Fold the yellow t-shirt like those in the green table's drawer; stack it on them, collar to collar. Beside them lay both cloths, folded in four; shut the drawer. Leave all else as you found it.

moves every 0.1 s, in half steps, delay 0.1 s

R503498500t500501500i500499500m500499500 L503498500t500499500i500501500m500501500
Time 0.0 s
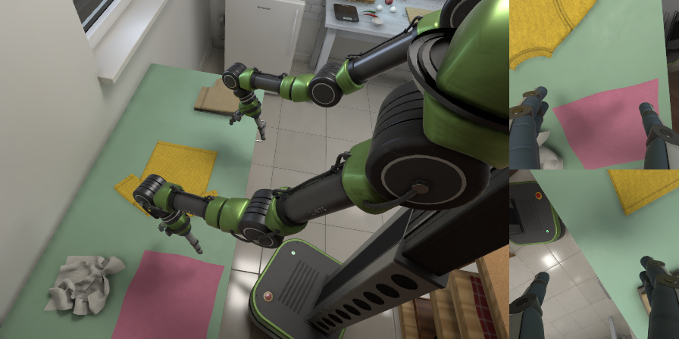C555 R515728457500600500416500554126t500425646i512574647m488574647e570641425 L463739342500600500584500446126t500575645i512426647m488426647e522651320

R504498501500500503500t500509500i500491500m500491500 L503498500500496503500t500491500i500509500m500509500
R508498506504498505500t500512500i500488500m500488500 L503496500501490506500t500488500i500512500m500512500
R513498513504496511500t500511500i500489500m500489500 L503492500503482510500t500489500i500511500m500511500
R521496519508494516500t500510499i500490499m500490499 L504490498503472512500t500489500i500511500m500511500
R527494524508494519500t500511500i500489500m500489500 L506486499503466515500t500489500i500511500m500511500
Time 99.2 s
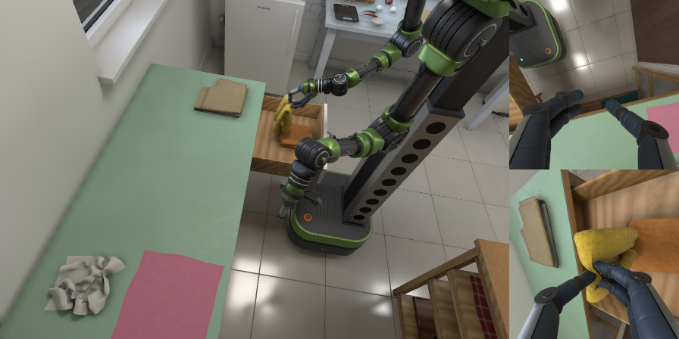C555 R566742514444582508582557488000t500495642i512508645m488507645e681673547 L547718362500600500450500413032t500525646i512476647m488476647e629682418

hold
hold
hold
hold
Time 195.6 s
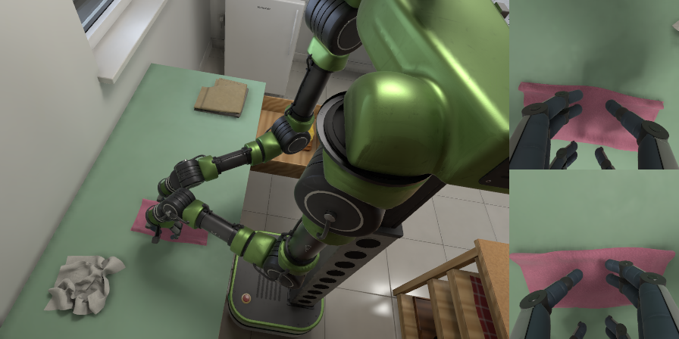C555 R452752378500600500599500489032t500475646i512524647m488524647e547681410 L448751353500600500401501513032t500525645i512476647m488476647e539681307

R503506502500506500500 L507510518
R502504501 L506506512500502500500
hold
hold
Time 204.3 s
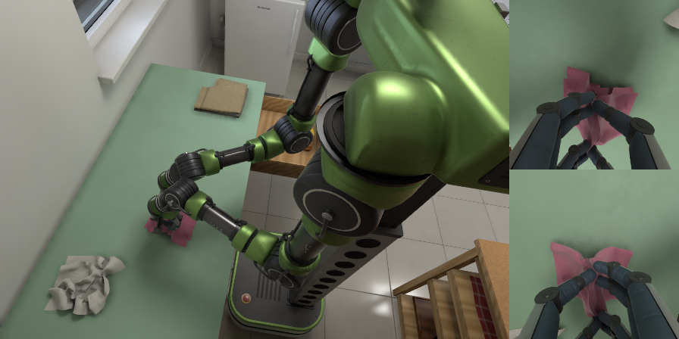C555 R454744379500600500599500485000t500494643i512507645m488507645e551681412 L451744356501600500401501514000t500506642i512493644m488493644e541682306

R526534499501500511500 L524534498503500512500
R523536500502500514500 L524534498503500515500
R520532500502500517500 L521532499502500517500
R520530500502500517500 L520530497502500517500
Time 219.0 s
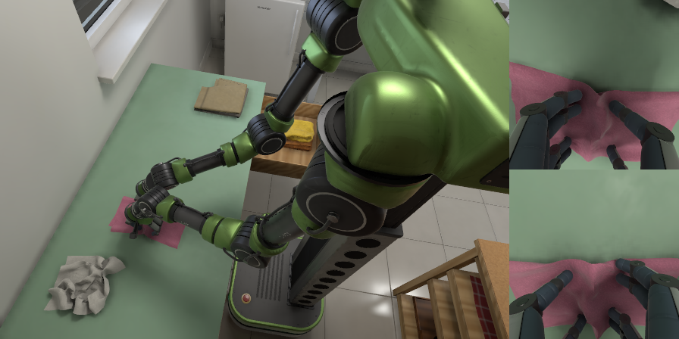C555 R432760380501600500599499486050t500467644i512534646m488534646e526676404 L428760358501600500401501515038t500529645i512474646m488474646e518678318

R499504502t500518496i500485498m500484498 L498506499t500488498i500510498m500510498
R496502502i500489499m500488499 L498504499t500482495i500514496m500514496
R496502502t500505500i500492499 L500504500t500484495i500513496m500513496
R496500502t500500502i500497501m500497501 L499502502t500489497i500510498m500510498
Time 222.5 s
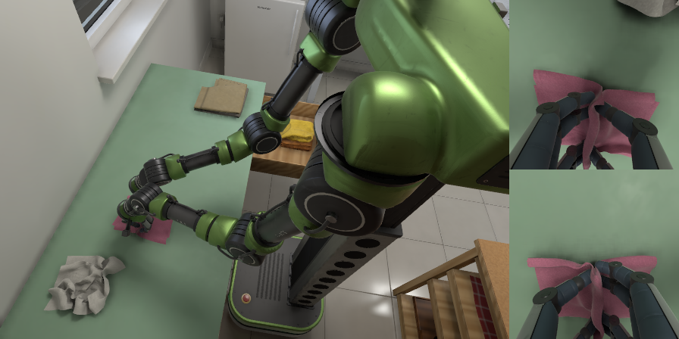C555 R427754381500600499599500486000t500494642i512510645m488510645e525675404 L424754358500600500401500515000t500509642i512493644m488494644e517677318

R504440501 L504440498
R504440501 L504440498
R506440502 L504440498
R506440502 L505440496
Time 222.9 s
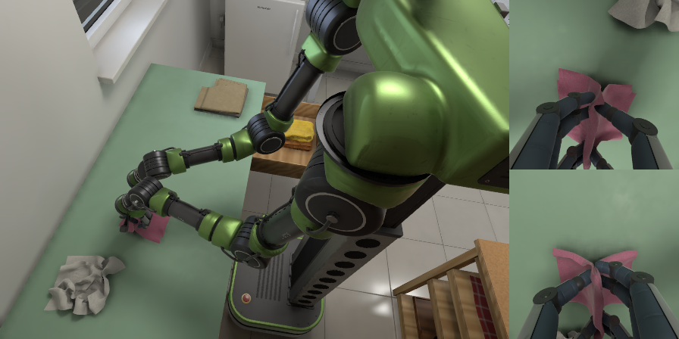C555 R428744382500600499599500486000t500494642i512510645m488510645e527676405 L424744358500600500401500515000t500509642i512493644m488494644e519678317

R509442502 L508442496
R510444500 L512444497
R518448499 L518448496
R526450499 L525450497
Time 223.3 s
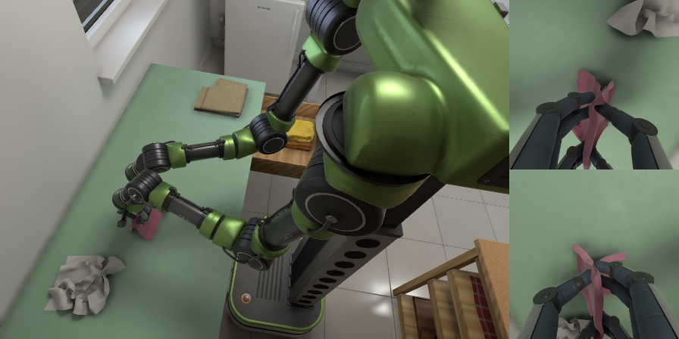C555 R429735381500600499599500486000t500494642i512510645m488510645e529677406 L426735358500600500401500515000t500509642i512493644m488494644e521679316

R534454498 L532454494
R538456496 L538456494
R539460495 L539460492
R538464496 L538466494
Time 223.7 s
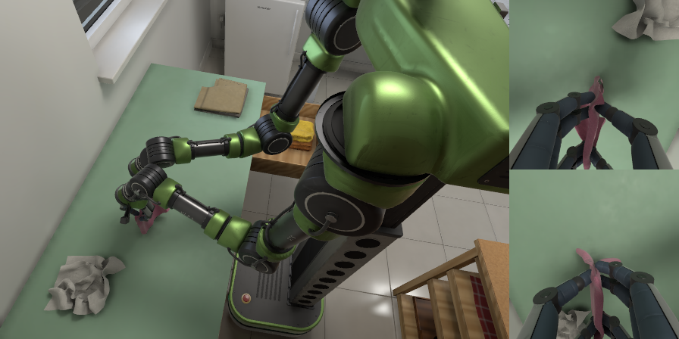C555 R434728381500600499599500486000t500494642i512510645m488510645e534678407 L431728357500600500401500515000t500509642i512493644m488494644e525680314

R530472498 L529472495
R524480498 L524480495
hold
hold
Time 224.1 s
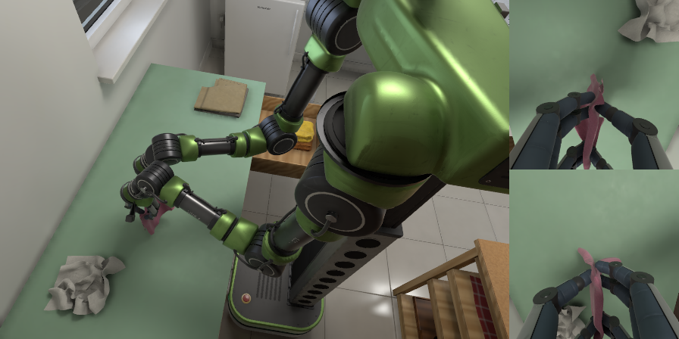C555 R438725380500600499599500486000t500494642i512510645m488510645e537679407 L435724357500600500401500515000t500509642i512493644m488494644e528680313

hold
hold
hold
hold
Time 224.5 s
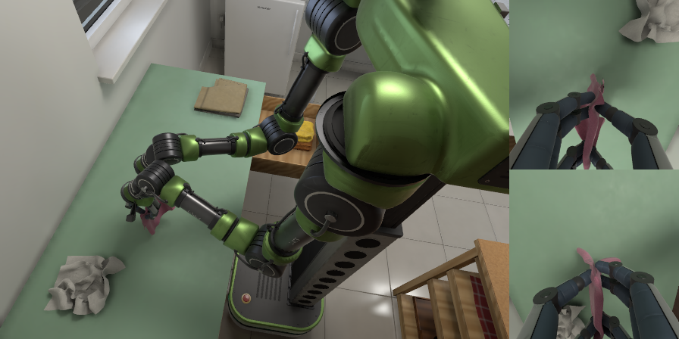C555 R438724380500600499599500486000t500494642i512510645m488510645e537679407 L435724356500600500401500515000t500509642i512493644m488494644e528680313

hold
hold
hold
hold
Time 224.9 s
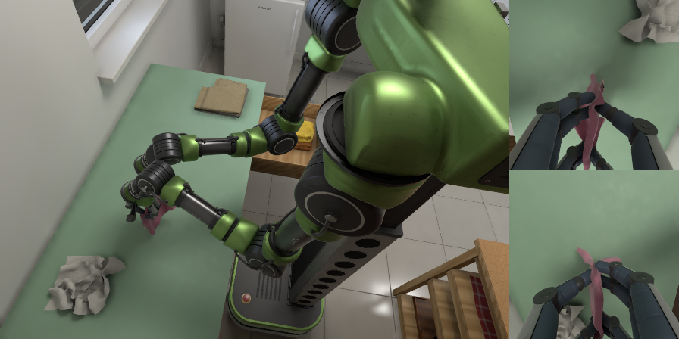C555 R438724380500600499599500486000t500494642i512510645m488510645e537679407 L435724356500600500401500515000t500509642i512493644m488494644e528680313

hold
hold
hold
R516498499501500498500 L515500497500500497500
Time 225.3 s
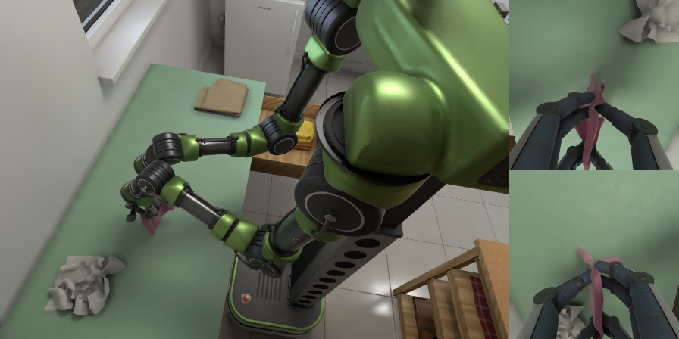C555 R438724380500600499599500486000t500494642i512510645m488510645e537679407 L435724356500600500401500515000t500509642i512493644m488494644e528680313

R530500498500500497500 L529500495
R552500495499500494500 L552500492498500493500
R569500492499500492500 L570500488499500492500
R580498491499500489500 L581500487499500489500
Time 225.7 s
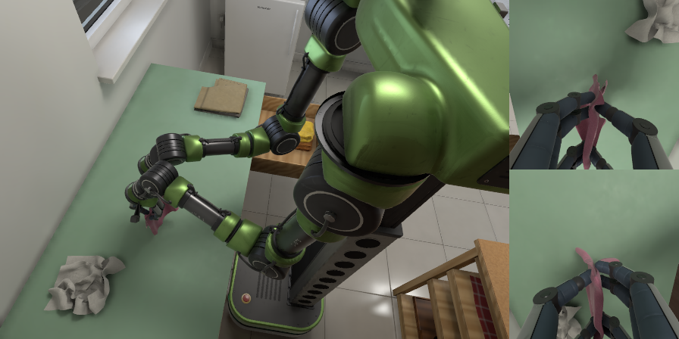C555 R444724379502600499599497486000t500494642i512510645m488510645e541680408 L441724356503600500401503515000t500509642i512493644m488494644e532681311

R586500490499500489500 L587500486499500489500
R587500489499500489500 L587500486497500488500
R587502489500500487500 L584502486497500488500i500510496
R586502490500500487500 L584502486497500488500
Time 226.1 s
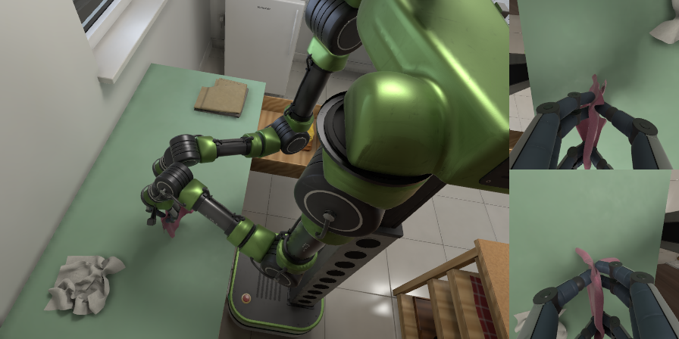C555 R458724377508600498599492486000t500494642i512510645m488510645e548681411 L455724354509600499402509515000t500509642i512493644m488494644e539682307

R586502490500500487500 L585502485499500489500
R587500489499500489500 L587500486499500489500
R587500489497500488500 L587500486499500489500
R581500489499500489500 L581500487497500488500
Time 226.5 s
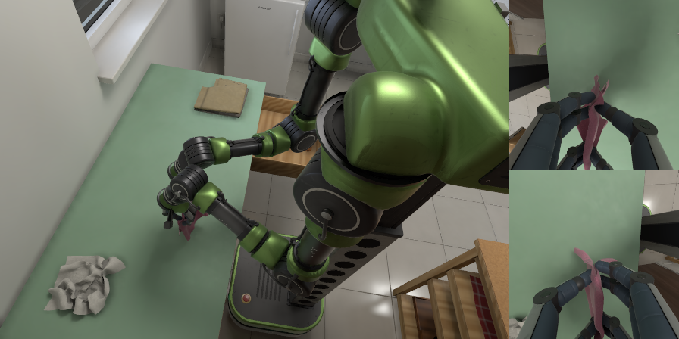C555 R471724375514599498598485486000t500494642i512510645m488510645e556682414 L468724352515599498402515515000t500509642i512493644m488494644e547681302

R572500492499500489500 L573502488499500489500
R558502494499500492500 L557502491497500490500
R544502496i500489496 L543502493
R530502498499500494500
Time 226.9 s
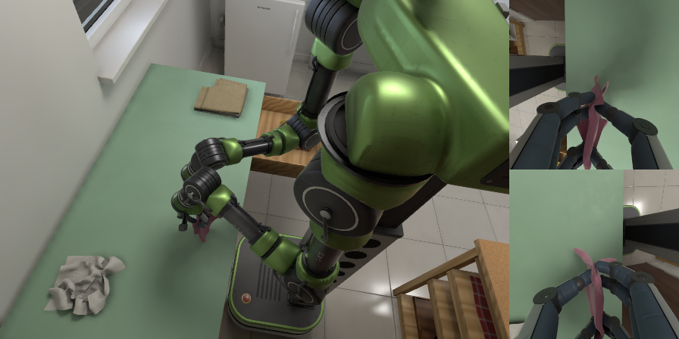C555 R481724374519598497597481486000t500494642i512510645m488510645e560681417 L478724350520598497403520515000t500509642i512493644m488494644e552681298

R516500499 L514500495
Rm500489496
R502500501500500500500
R502500501
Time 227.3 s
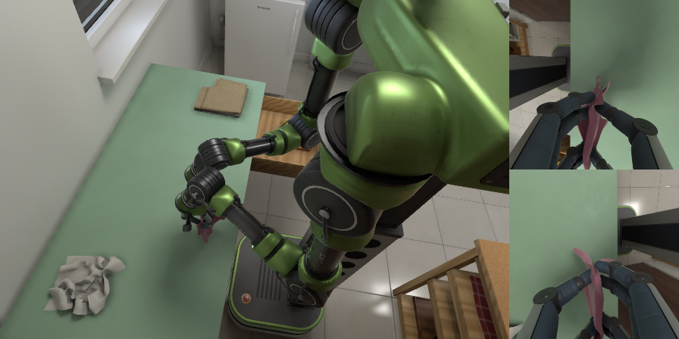C555 R483724374521598497597479486000t500493642i512509645m488510645e561681417 L479724350520598497403520515000t500509642i512493644m488494644e553681297

hold
Rm500489495
hold
B497497500
B491489500
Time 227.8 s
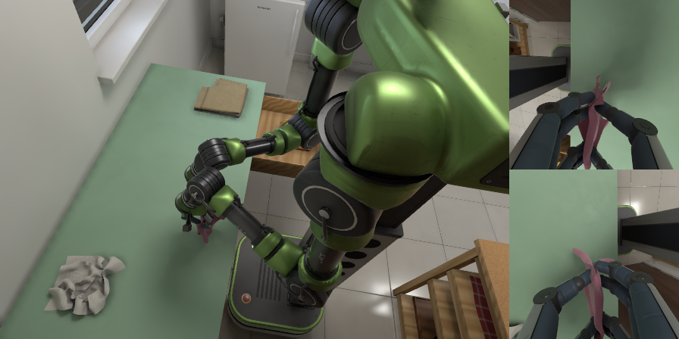C555 R483724374521598497597479486000t500493642i512509645m488510645e561681417 L479724350520598497403521515000t500509642i512493644m488494644e553681297

B483479500
B475469500
B467460500
B462453500
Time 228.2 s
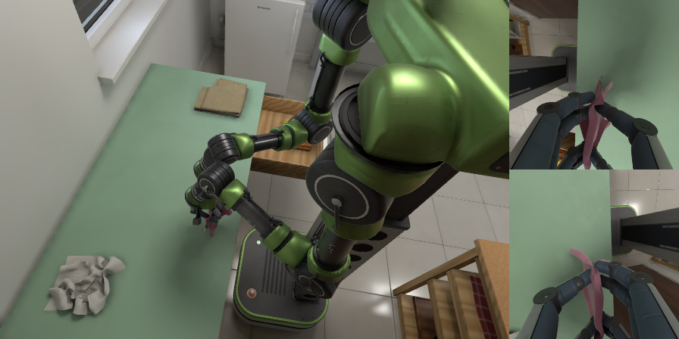C555 R494724383521598497597479486000t500493642i512509645m488510645e573681428 L490724360521598497403521515000t500509642i512493644m488494644e564681307

B459450501
B458448501
B458449500
B460451500
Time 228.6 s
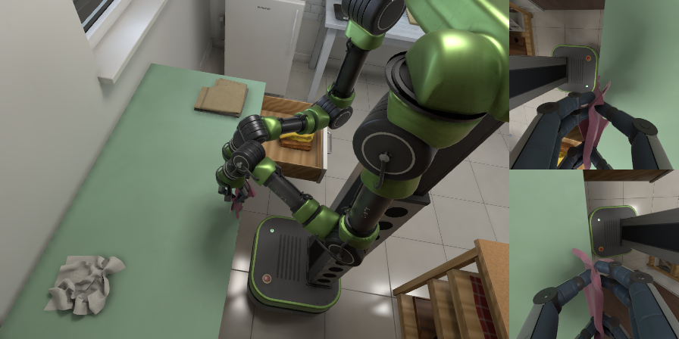C555 R514724403520598496597479486000t500493642i512509645m488510645e592681446 L511724379520598497403520515000t500509642i512493644m488494644e584681326

B464456500
B469462500
B476471500
B484480500
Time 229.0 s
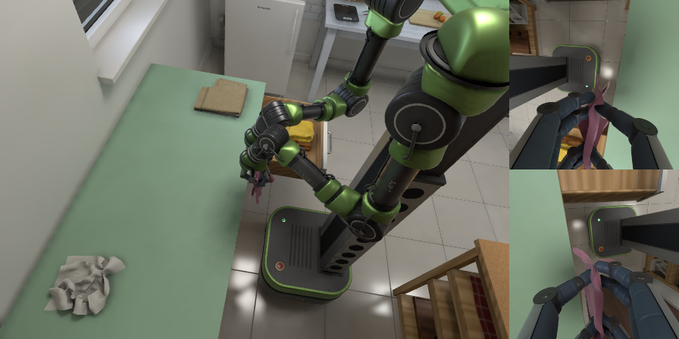C555 R530724417520598496597480486000t500493642i512509645m488510645e607681460 L527724394520598497403520515000t500509642i512493644m488494644e599681340

B492490500
B496494500
L495504494 B495489500
B490478500
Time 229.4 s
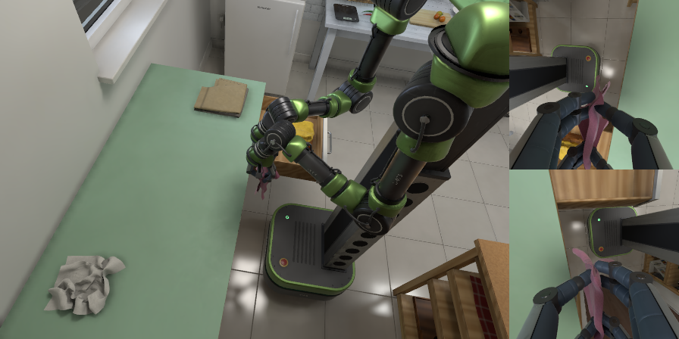C555 R532724420521598497597479486000t500493642i512509645m488510645e611681464 L529724396520598497403521515000t500509642i512493644m488494644e603681344

B485467500
B480457500
B476448500
B473442500
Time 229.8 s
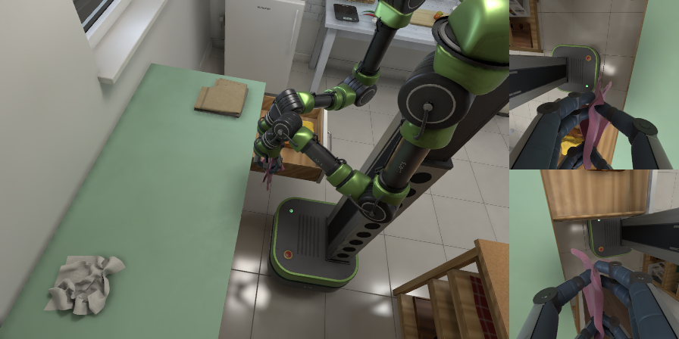C555 R542724436520598497597479486000t500493642i512509645m488510645e621681480 L539724412520598497403520515000t500509642i512493644m488494644e612681359

B472439500
B472438500
B472437500
B472438500
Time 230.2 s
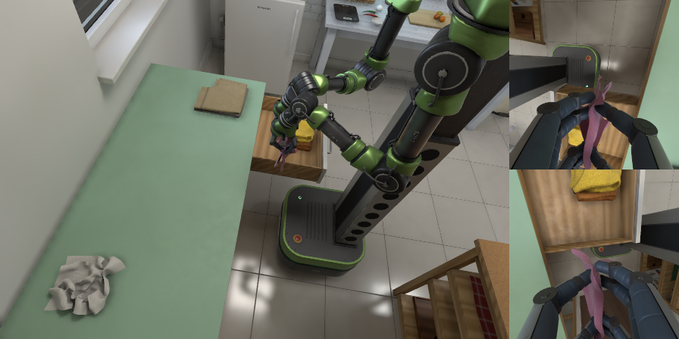C555 R557724459520598497597479486000t500493642i512509645m488510645e635681503 L554724436520598497403521515000t500509642i512493644m488494644e627681383

B472440500
B474445500
B478452500
B482461500
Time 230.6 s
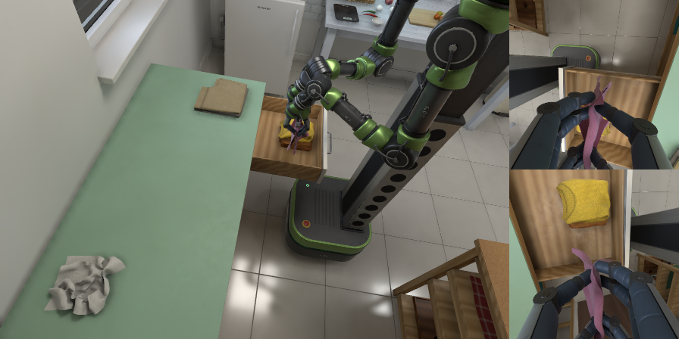C555 R571724482520598496597479486000t500493642i512509645m488510645e649681525 L568724458520598497403520515000t500509642i512493644m488494644e641681405

B486470500
B491480500
B496490500
hold
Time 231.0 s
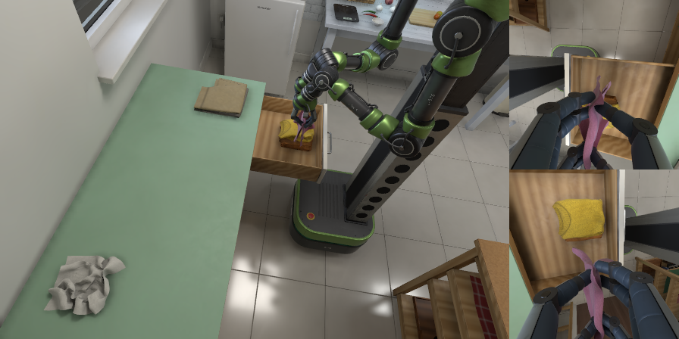C555 R577724490520598496597479486000t500493642i512509645m488510645e654681533 L573724466520598497403520515000t500509642i512493644m488494644e646681413

hold
hold
hold
hold
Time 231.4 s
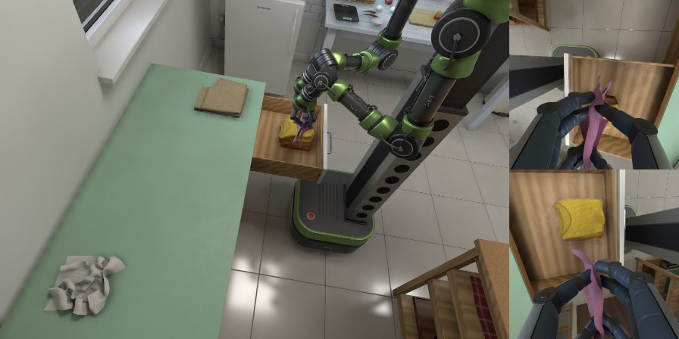C555 R576724489521598497597479486000t500493642i512509645m488510645e654681533 L573724465520598497403521515000t500509642i512493644m488494644e646681413

R503498502 L503498502
hold
R501500498 L501502498
R501510498e500510500 L501510498e500510500
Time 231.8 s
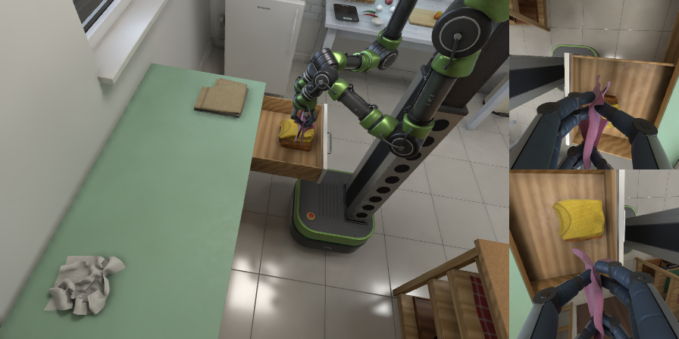C555 R576724489520598497597479486000t500493642i512509645m488509645e654681533 L573724466520598497403521515000t500509642i512493644m488494644e646681413

R502526501e502526501 L501526498e500526500
R502546501e502542501 L503546500e500542500
R502562501e502552501 L503562500e501552498
R502568501e502556501 L503568500e501556498
